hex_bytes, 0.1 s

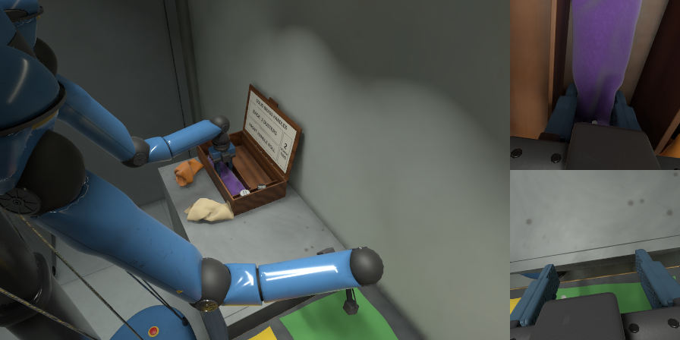R 159 753 475, -28 83 49, 88 2 47, 94. L -127 847 989, 1 100 0, -89 1 -46, 40. Base. Camera 880, 0 65 76, 100 0 0

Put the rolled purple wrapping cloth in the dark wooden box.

8008008008008008000147FE7FC806800800800AAA800800800
